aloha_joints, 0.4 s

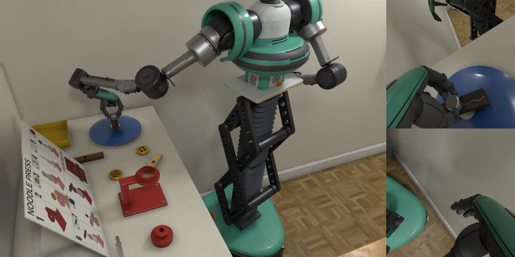R joints -49 2 -2 126 0 -65 0, 135 -198 820, -42 -1 -91, 91 3 -42, 96, tips 15 -12 123, 21 106 124, 4 106 125, -13 107 122, -28 104 102. L joints 20 55 -5 54 84 -106 -122, 346 522 964, -1 0 -100, 15 99 -1, 19, tips 13 -32 123, 24 -67 125, 6 -64 124, -10 -40 62, -21 -40 56. Torso joints 431. Base. Camera -757 959 1711, 63 -51 -58, -62 -79 1
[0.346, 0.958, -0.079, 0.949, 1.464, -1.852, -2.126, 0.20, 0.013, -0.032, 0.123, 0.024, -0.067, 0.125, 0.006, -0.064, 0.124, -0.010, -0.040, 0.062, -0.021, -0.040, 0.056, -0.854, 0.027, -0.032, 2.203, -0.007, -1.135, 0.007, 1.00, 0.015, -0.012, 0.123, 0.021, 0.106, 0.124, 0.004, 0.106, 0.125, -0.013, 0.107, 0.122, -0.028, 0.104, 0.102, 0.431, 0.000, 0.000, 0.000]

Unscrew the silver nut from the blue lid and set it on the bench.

[-0.239, 0.896, 0.431, 1.381, 1.540, -1.390, -1.331, 0.04, 0.019, -0.055, 0.115, 0.022, -0.052, 0.121, 0.006, -0.053, 0.121, -0.010, -0.040, 0.058, -0.021, -0.040, 0.054, -0.855, 0.027, -0.031, 2.203, -0.005, -1.133, 0.006, 1.00, 0.015, -0.012, 0.123, 0.021, 0.106, 0.124, 0.004, 0.106, 0.125, -0.013, 0.107, 0.122, -0.028, 0.104, 0.102, 0.431, 0.000, 0.000, 0.000]
